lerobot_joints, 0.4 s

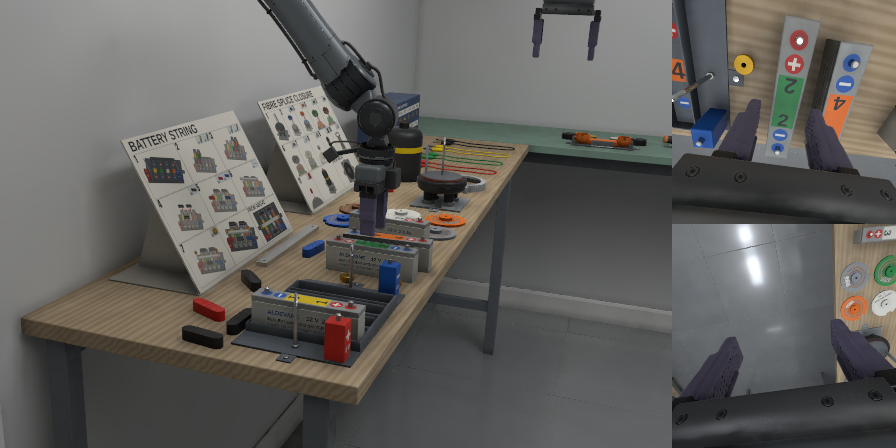R joints 118 -3 -123 118 -47 10 -153, 320 19 423, 0 0 -100, 0 100 0, 94. L joints -24 64 -60 111 -4 -45 -12, 42 313 100, 0 0 -100, 100 -4 0, 49. Torso joints 767. Base. Camera -1301 -91 516, 90 32 -29, 34 -94 3
{"right_j1.pos": 118.1, "right_j2.pos": -3.3, "right_j3.pos": -123.5, "right_j4.pos": 118.5, "right_j5.pos": -47.0, "right_j6.pos": 9.8, "right_j7.pos": -153.0, "right_grip.pos": 100, "left_j1.pos": -24.3, "left_j2.pos": 64.0, "left_j3.pos": -60.1, "left_j4.pos": 111.4, "left_j5.pos": -4.5, "left_j6.pos": -44.8, "left_j7.pos": -11.8, "left_grip.pos": 52, "t1.pos": 767.3, "forward.pos": 0.0, "left.pos": 0.0, "turn_left.pos": 0.0}

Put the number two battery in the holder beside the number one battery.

{"right_j1.pos": 118.1, "right_j2.pos": -3.3, "right_j3.pos": -123.5, "right_j4.pos": 118.5, "right_j5.pos": -47.0, "right_j6.pos": 9.8, "right_j7.pos": -153.0, "right_grip.pos": 100, "left_j1.pos": -23.1, "left_j2.pos": 60.4, "left_j3.pos": -60.1, "left_j4.pos": 106.0, "left_j5.pos": -4.8, "left_j6.pos": -42.9, "left_j7.pos": -12.4, "left_grip.pos": 52, "t1.pos": 767.3, "forward.pos": -0.1, "left.pos": 0.1, "turn_left.pos": 0.0}
